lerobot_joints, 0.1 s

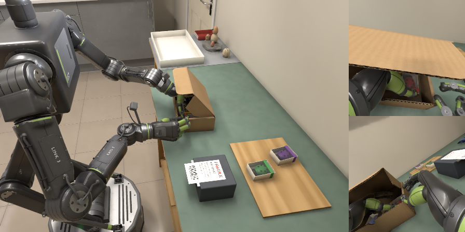R joints 14 39 -58 117 -54 -56 158, 478 -100 924, 73 63 -26, 68 -69 23, 16, tips 16 31 124, 24 62 125, 6 62 125, -10 40 66, -21 39 60. L joints 31 18 -50 101 8 -55 90, 538 -28 892, 23 -67 -71, -96 -28 -5, 80, tips 15 1 125, 24 -94 126, 7 -95 125, -10 -40 64, -21 -38 57. Torso joints 447. Base. Camera 323 -775 1516, 14 76 -64, 98 -18 0
{"right_j1.pos": 13.6, "right_j2.pos": 38.9, "right_j3.pos": -58.0, "right_j4.pos": 116.6, "right_j5.pos": -54.4, "right_j6.pos": -55.6, "right_j7.pos": 158.1, "right_grip.pos": 16, "right_thumb_x.pos": 16.1, "right_thumb_y.pos": 31.2, "right_thumb_z.pos": 124.1, "right_index_x.pos": 23.8, "right_index_y.pos": 62.2, "right_index_z.pos": 125.2, "right_middle_x.pos": 6.2, "right_middle_y.pos": 61.8, "right_middle_z.pos": 124.9, "right_ring_x.pos": -9.8, "right_ring_y.pos": 40.2, "right_ring_z.pos": 66.1, "right_little_x.pos": -21.0, "right_little_y.pos": 39.3, "right_little_z.pos": 59.7, "left_j1.pos": 30.9, "left_j2.pos": 18.5, "left_j3.pos": -49.6, "left_j4.pos": 100.7, "left_j5.pos": 7.5, "left_j6.pos": -55.1, "left_j7.pos": 89.6, "left_grip.pos": 84, "left_thumb_x.pos": 15.3, "left_thumb_y.pos": 0.9, "left_thumb_z.pos": 124.6, "left_index_x.pos": 24.0, "left_index_y.pos": -94.4, "left_index_z.pos": 125.5, "left_middle_x.pos": 6.6, "left_middle_y.pos": -94.7, "left_middle_z.pos": 125.0, "left_ring_x.pos": -9.6, "left_ring_y.pos": -40.1, "left_ring_z.pos": 64.0, "left_little_x.pos": -21.1, "left_little_y.pos": -38.4, "left_little_z.pos": 57.3, "t1.pos": 447.3, "forward.pos": 0.0, "left.pos": 0.0, "turn_left.pos": 0.0}

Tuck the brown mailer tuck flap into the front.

{"right_j1.pos": 13.5, "right_j2.pos": 38.9, "right_j3.pos": -58.2, "right_j4.pos": 116.3, "right_j5.pos": -54.4, "right_j6.pos": -55.5, "right_j7.pos": 157.9, "right_grip.pos": 23, "right_thumb_x.pos": 7.9, "right_thumb_y.pos": 24.6, "right_thumb_z.pos": 124.5, "right_index_x.pos": 23.8, "right_index_y.pos": 62.1, "right_index_z.pos": 125.3, "right_middle_x.pos": 6.2, "right_middle_y.pos": 61.9, "right_middle_z.pos": 124.9, "right_ring_x.pos": -9.8, "right_ring_y.pos": 40.2, "right_ring_z.pos": 65.3, "right_little_x.pos": -21.6, "right_little_y.pos": 39.2, "right_little_z.pos": 59.6, "left_j1.pos": 27.8, "left_j2.pos": 16.5, "left_j3.pos": -46.5, "left_j4.pos": 102.2, "left_j5.pos": 4.1, "left_j6.pos": -55.9, "left_j7.pos": 94.8, "left_grip.pos": 78, "left_thumb_x.pos": 15.3, "left_thumb_y.pos": -1.6, "left_thumb_z.pos": 124.6, "left_index_x.pos": 24.0, "left_index_y.pos": -91.4, "left_index_z.pos": 125.5, "left_middle_x.pos": 6.6, "left_middle_y.pos": -91.7, "left_middle_z.pos": 125.0, "left_ring_x.pos": -10.4, "left_ring_y.pos": -40.1, "left_ring_z.pos": 66.3, "left_little_x.pos": -21.0, "left_little_y.pos": -39.4, "left_little_z.pos": 59.1, "t1.pos": 447.3, "forward.pos": 0.0, "left.pos": 0.0, "turn_left.pos": 0.0}
